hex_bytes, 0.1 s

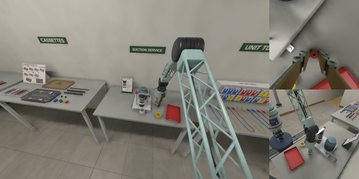R 291 808 795, 0 100 0, 92 0 39, 33. Camera 834, 0 58 81, 100 0 0

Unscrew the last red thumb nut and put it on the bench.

7FE7FE77B800801871BA5
